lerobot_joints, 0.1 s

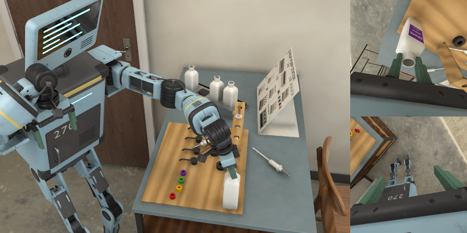R joints 132 41 -68 113 127 -115 85, 318 -181 433, 0 0 -100, 0 -100 0, 110. L joints 104 13 -80 38 -115 89 72, 696 246 184, 20 22 -95, -74 67 0, 28. Torso joints 483. Base. Camera 1218 -591 1172, -55 58 -60, 74 67 -4
{"right_j1.pos": 132.3, "right_j2.pos": 40.8, "right_j3.pos": -68.4, "right_j4.pos": 112.8, "right_j5.pos": 127.2, "right_j6.pos": -115.1, "right_j7.pos": 84.7, "right_grip.pos": 100, "left_j1.pos": 104.2, "left_j2.pos": 13.2, "left_j3.pos": -79.8, "left_j4.pos": 38.2, "left_j5.pos": -115.4, "left_j6.pos": 89.4, "left_j7.pos": 71.6, "left_grip.pos": 26, "t1.pos": 482.5, "forward.pos": 0.0, "left.pos": 0.0, "turn_left.pos": 0.0}

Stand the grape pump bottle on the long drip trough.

{"right_j1.pos": 132.4, "right_j2.pos": 40.8, "right_j3.pos": -68.4, "right_j4.pos": 112.8, "right_j5.pos": 127.2, "right_j6.pos": -115.1, "right_j7.pos": 84.7, "right_grip.pos": 100, "left_j1.pos": 104.6, "left_j2.pos": 13.2, "left_j3.pos": -79.7, "left_j4.pos": 38.1, "left_j5.pos": -115.3, "left_j6.pos": 89.8, "left_j7.pos": 71.4, "left_grip.pos": 1, "t1.pos": 482.5, "forward.pos": 0.2, "left.pos": 0.1, "turn_left.pos": 0.0}
